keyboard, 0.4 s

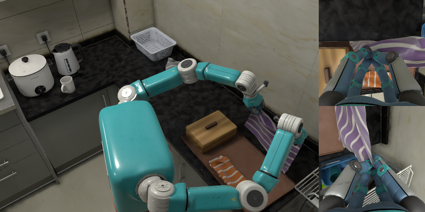R 509 973 774, 44 84 33, 89 -35 -31, 0, tips 0 -2 123, 8 0 128, 0 6 128, -7 0 128. L 390 976 967, 39 91 12, 90 -35 -25, 1, tips 0 6 123, 9 0 124, 0 -8 124, -7 0 124. Base. Camera 1259, -5 69 72, 100 7 0

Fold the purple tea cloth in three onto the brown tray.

R> d1 L> d1 f1 x1
